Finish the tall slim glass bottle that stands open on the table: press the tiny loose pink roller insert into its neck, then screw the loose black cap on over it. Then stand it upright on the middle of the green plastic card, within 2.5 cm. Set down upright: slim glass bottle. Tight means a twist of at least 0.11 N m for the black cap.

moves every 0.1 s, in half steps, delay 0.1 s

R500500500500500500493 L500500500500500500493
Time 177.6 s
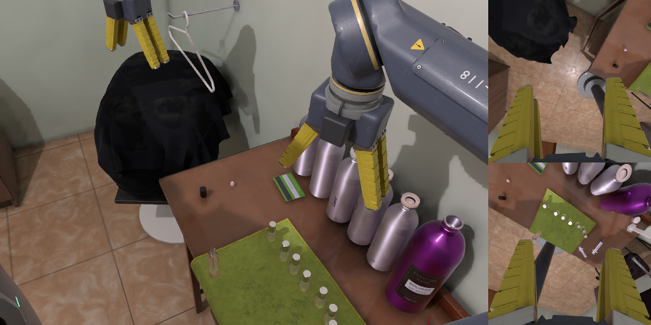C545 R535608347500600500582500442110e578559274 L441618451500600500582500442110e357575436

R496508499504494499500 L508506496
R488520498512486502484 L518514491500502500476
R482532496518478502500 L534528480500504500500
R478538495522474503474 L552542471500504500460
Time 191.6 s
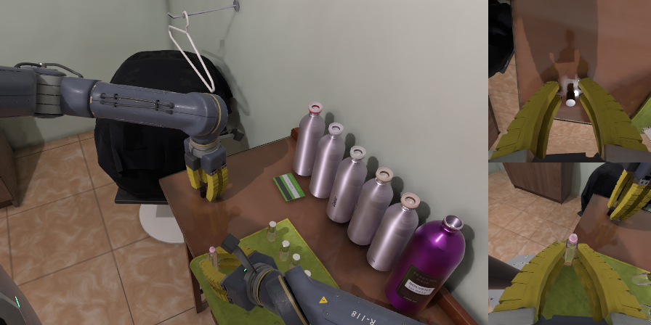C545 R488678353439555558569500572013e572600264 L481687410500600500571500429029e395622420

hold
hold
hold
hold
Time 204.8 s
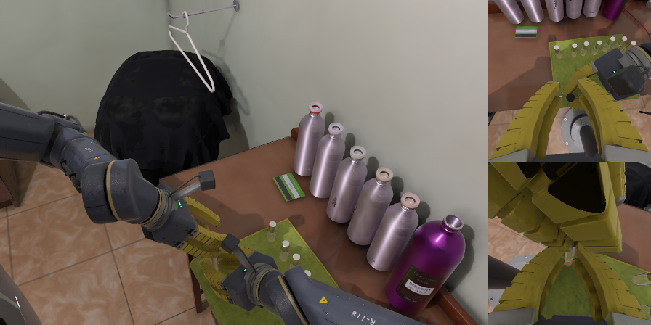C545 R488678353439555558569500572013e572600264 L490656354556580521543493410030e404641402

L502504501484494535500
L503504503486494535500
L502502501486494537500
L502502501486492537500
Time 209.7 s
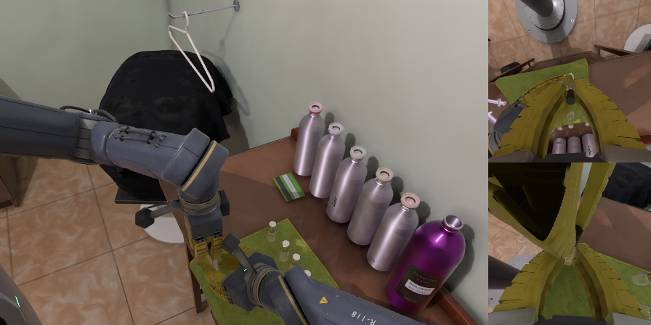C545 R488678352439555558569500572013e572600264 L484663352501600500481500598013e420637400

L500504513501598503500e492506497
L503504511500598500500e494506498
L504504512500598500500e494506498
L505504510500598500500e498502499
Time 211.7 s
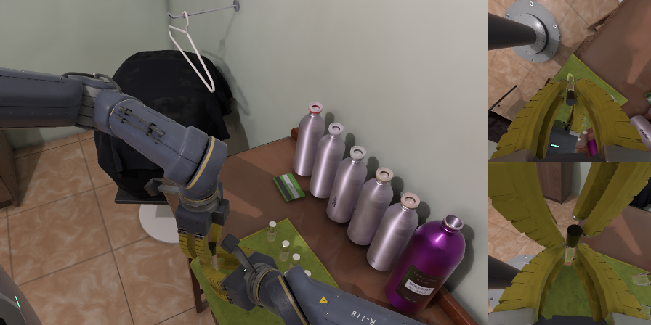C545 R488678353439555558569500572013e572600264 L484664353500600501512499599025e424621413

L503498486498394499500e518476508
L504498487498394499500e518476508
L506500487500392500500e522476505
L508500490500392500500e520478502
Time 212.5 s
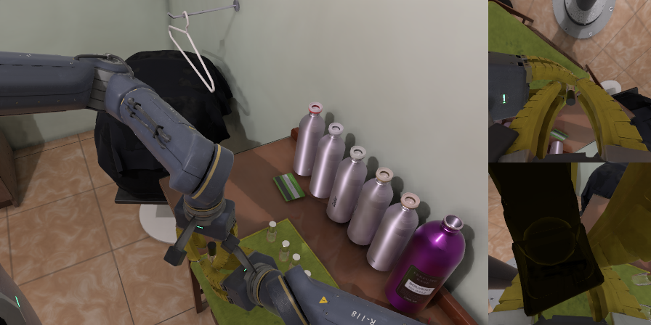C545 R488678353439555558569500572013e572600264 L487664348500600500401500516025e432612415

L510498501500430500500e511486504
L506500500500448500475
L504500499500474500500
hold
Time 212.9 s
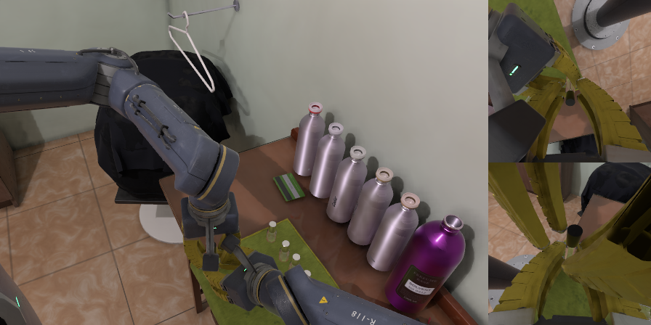C545 R488678353439555558569500572013e572600264 L488664348500600501402500478025e434609415

hold
hold
hold
hold
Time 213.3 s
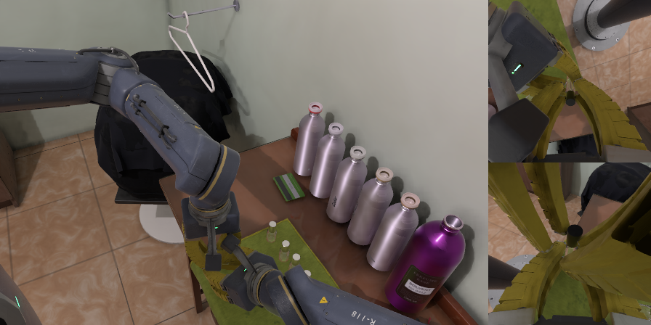C545 R488678353439555558569500572013e572600264 L489664349500600500402500478015e434609415

hold
hold
hold
hold
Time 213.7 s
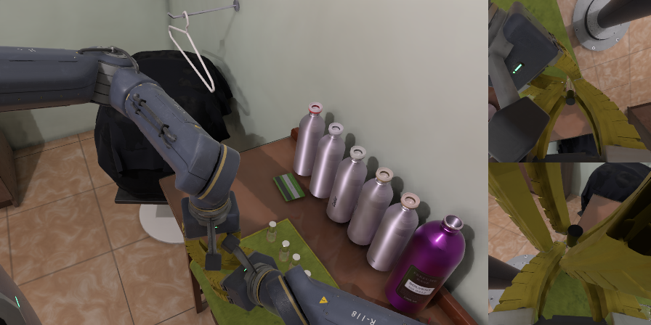C545 R488678353439555558569500572012e572600264 L489664349500600501402500478013e434609415

hold
L496504501498520499500
L494504500498544499500
L489504501500570500500e487518496
L489504503499588502500e485522495
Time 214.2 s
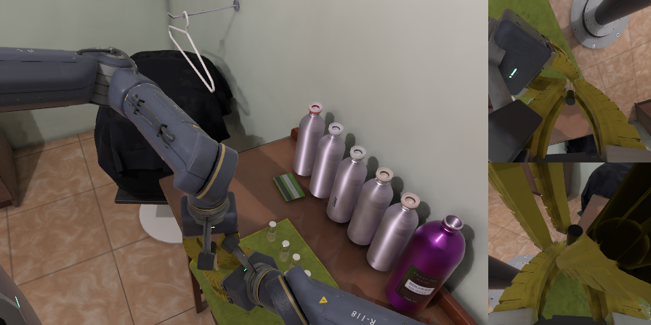C545 R488678353440555558569500572013e572600264 L488664349501600500400501499013e433610415

L486504504499598502500e480524496
L487504506500600500500e480524496
L489504507500600500500e478524495
L491504510500600500500e478524495
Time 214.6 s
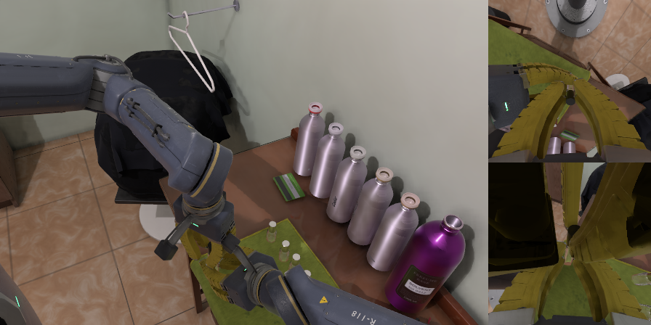C545 R488678353439555558569500572013e572600264 L486664349500600500417500556013e430614415

L492504512500602500500e479524493
L494504513500602500500e479524493
L497504514502600501500e482524492
L500504513502600501500e485526489
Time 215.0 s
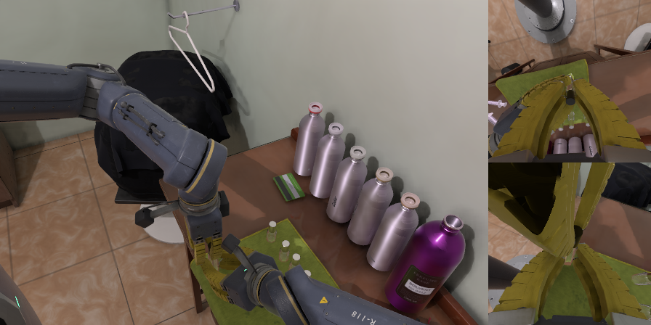C545 R488678353439555558569500572013e572600264 L484664352500600500483500599013e425619414

L502504513500600500500e485526487
L504504512499600502500e485526487
L507504511500598500500e490526484
L508504509500596500500e493526483
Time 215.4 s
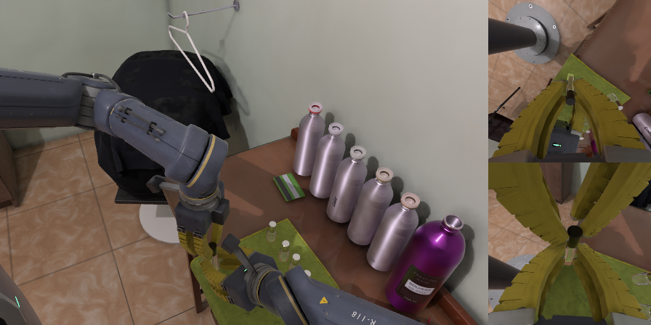C545 R488678353439555558569500572013e572600264 L484664354500600500544500590013e423623412

L508504507502586501500e495524484
L507504504502572501500e497522482
L507502504500556500500
L505502504500540500500
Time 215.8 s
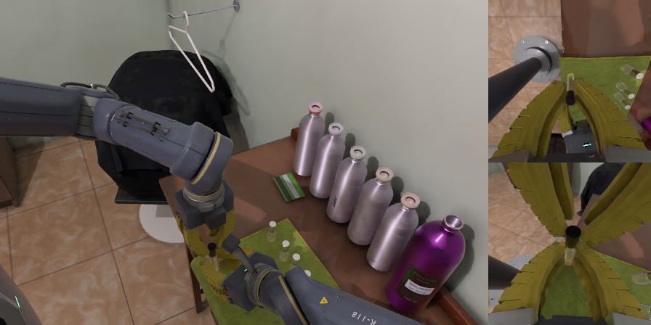C545 R488678352440554558569500572013e572600264 L486664356500600500587500549013e422628409

L504504501500524500500
hold
hold
hold
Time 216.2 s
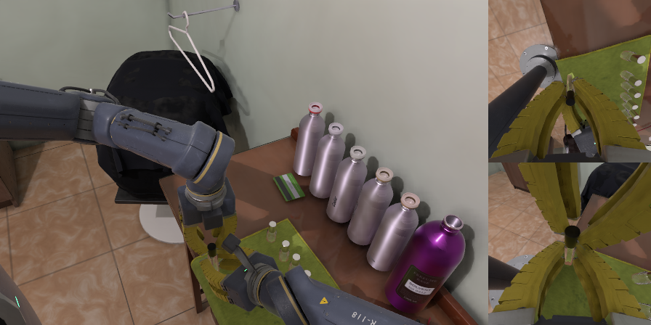C545 R488678352440554558570500572013e572600263 L486664356500600500595500532013e421629408

L502502501500512500500
L504502501500522500500
L502502501502518501500
hold
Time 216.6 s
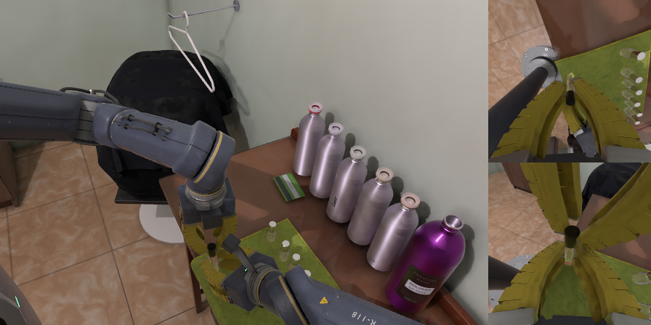C545 R488678353440554558570500572013e572600263 L487664356500600500597500525013e421629407

L500502500500504500500
hold
hold
L500502500500500500514
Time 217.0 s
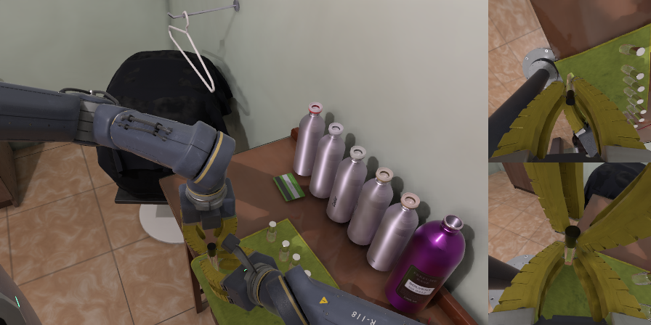C545 R488678353440555558569500572013e572600264 L487664356500600500598500521013e421630407

hold
hold
hold
hold
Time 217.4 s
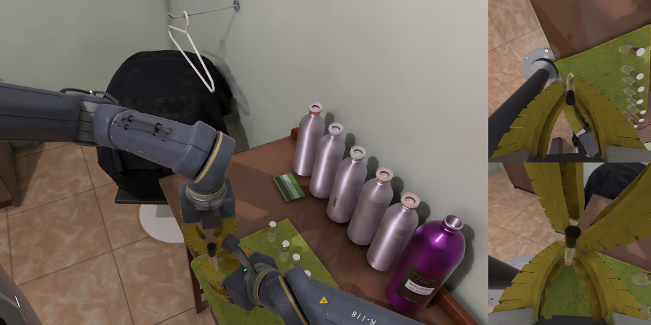C545 R488678353439555558569500572012e572600264 L487664356500600500598500522014e421630407

hold
L500498500
L500484500
L500464500
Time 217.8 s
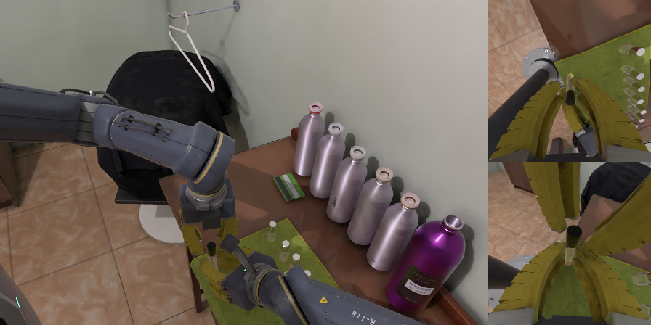C545 R488678353439555558569500572012e572600264 L487664356500600500598500521028e422629408

L496438505
R500498500 L487416513e524420548
R500484500500504500500 L471410530e502414558
R500464500500508500500 L455414546e475416563
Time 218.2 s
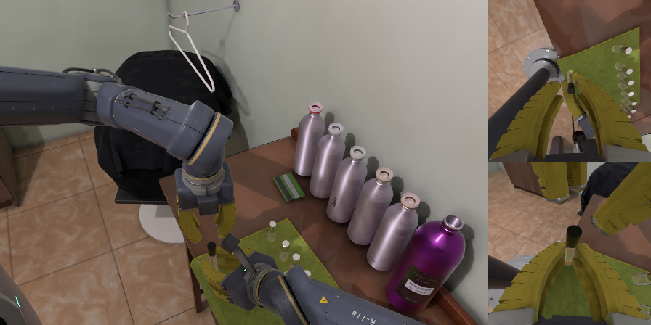C545 R488678353439555558569500572012e572600264 L486652357501600500598499521028e426618414

R501434503500514500500e504502457 L447424552e459422560
R507420511500520500500e502506454 L450434549e456432551
R524436542502526501500e491524470 L462450538
R541468573502532501500 L475466525
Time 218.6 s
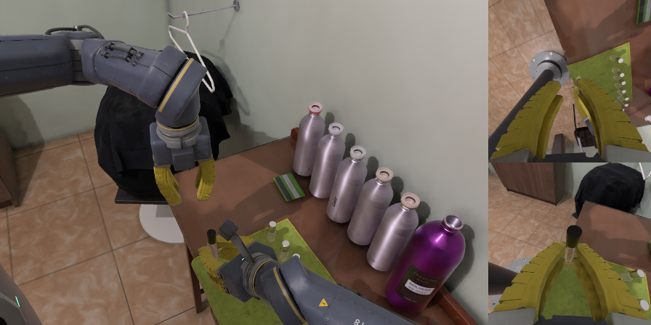C545 R488666353446555563576500565012e573601256 L476636367501600500598499521028e418603426

R555490594502534501500 L489484513
R560498600502536501500 L496496505
R561500602502538501500
R559502602500538500500
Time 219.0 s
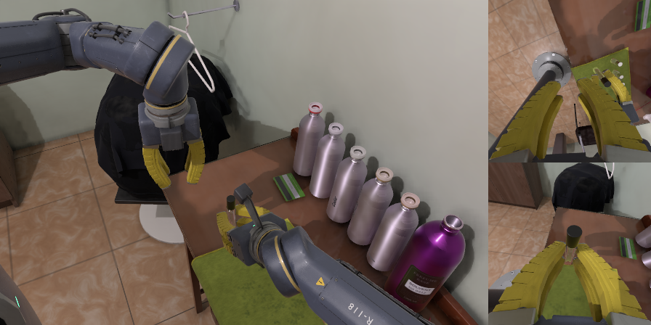C545 R500662374463554575590500544012e567612260 L472632370500600500598500521028e415598429

R559502602500536500500
R558502599500532500500e460548552
R550500584500528500500e453558541
R541500568500522500500e442570529
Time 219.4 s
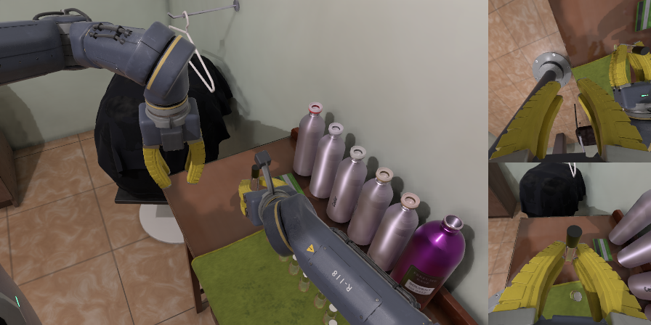C545 R510662392479555581597501524012e562618268 L472632370500600500598500521028e415598429

R532500561501520498500e421590522
R537506559500518500500e418586525
R546514557500518500500e450542536
R556520552500514500500e495490540
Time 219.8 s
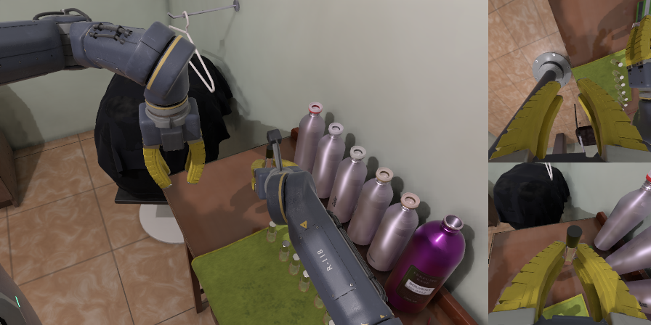C545 R518661406491555583599502510012e549633274 L472632370500600500598500521028e415598429

R560526543e523460537
R549536529e527458528
R534546518e516472520
R516548508e508484515
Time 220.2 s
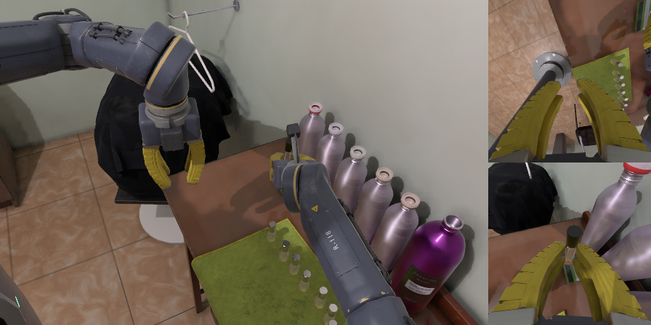C545 R530667415496555583600502504012e550628281 L472632370500600500598500521028e415598429

R506544502e499496508
R500536500e494506504
R500526500
R500514500
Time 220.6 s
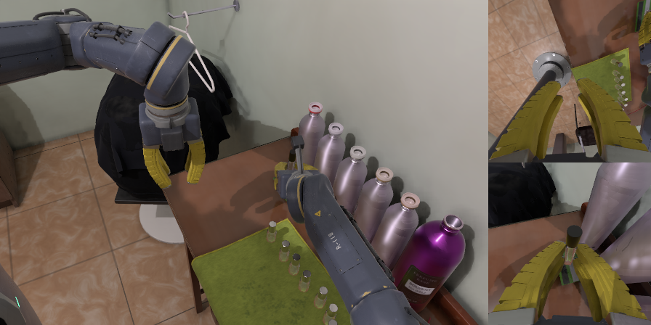C545 R532676416496555583600502504012e551627283 L472632370500600500598500521028e415598429

R501508498
hold
R500500500
hold
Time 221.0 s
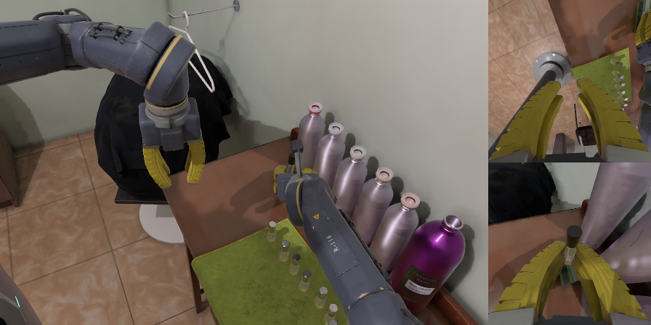C545 R532678416496555583600502504012e550628283 L472632370500600500598500521028e415598429

R500500500500500500525
hold
hold
hold
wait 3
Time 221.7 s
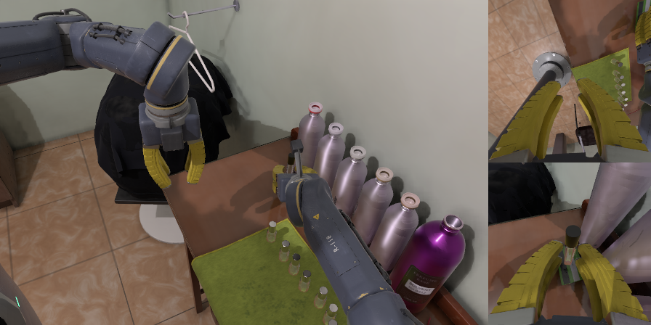C545 R532678416496555583600502504035e550628283 L472632370500600500598500521028e415598429

hold
R500496494
R501490484
R502478467
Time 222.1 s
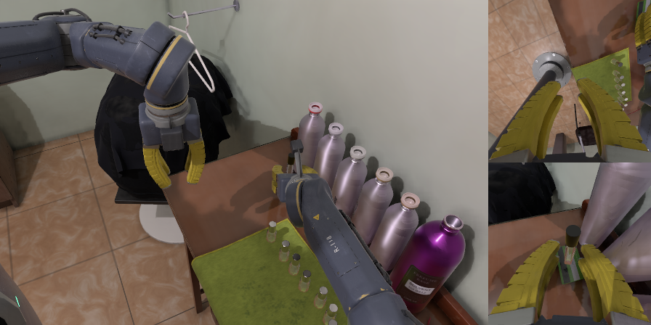C545 R532677414496555583600502504035e551628282 L472632370500600500598500521028e415598429

R502464450
R502450435
R502438429
R503434434
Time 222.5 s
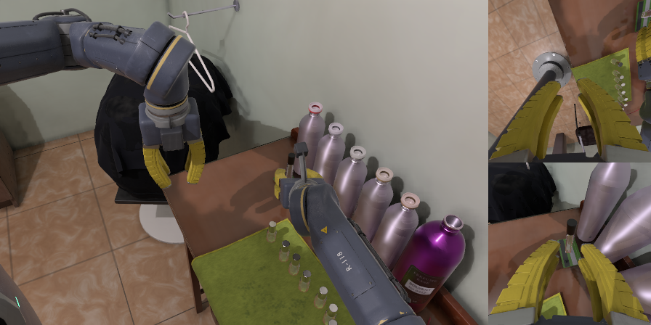C545 R532667402496555583600501504035e557625270 L472632370500600500598500521028e415598429

R502436442
R502448454
R502462469
R499478483
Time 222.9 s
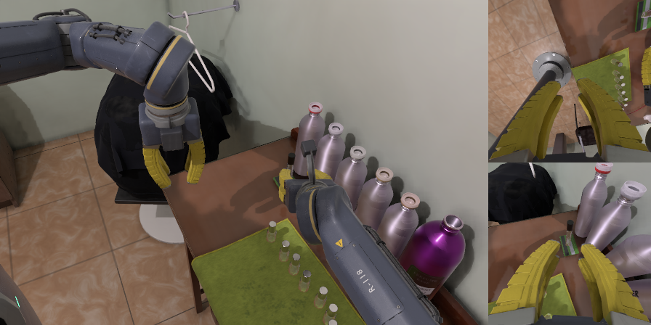C545 R533657392496555583600501504035e562620262 L472632370500600500598500521028e415598429

R500492494
hold
R500500500
hold
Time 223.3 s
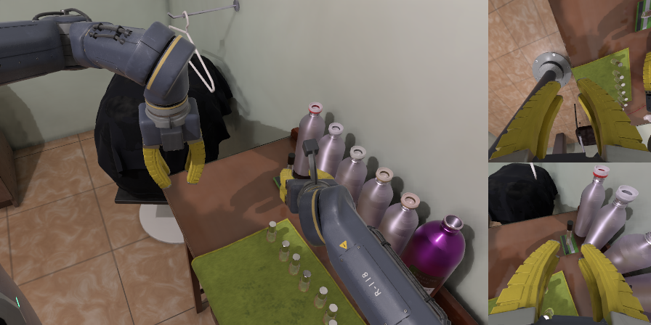C545 R533655391496555583600502504035e563619260 L472632370500600500598500521028e415598429

hold
hold
hold
hold
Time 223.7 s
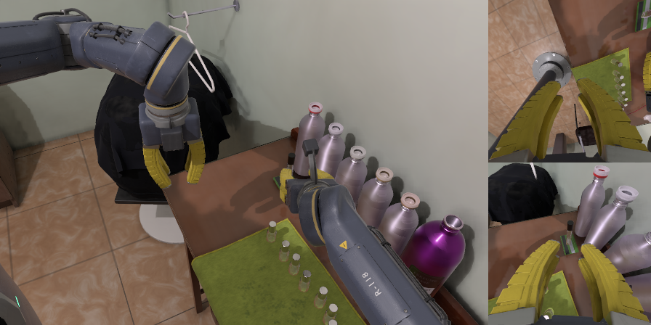C545 R533655391496555583600502504035e563619260 L472632370500600500598500521028e415598429

hold
hold
hold
hold
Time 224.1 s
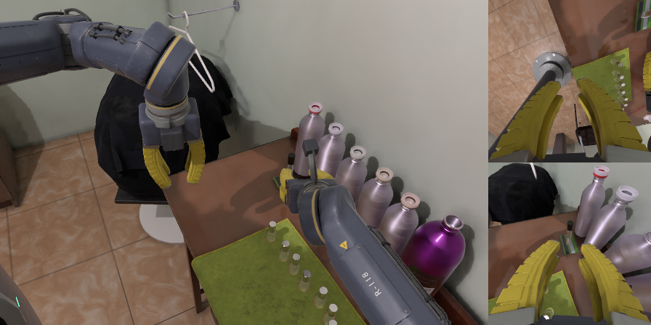C545 R533655391496555583600502504035e563619260 L472632370500600500598500521028e415598429

done
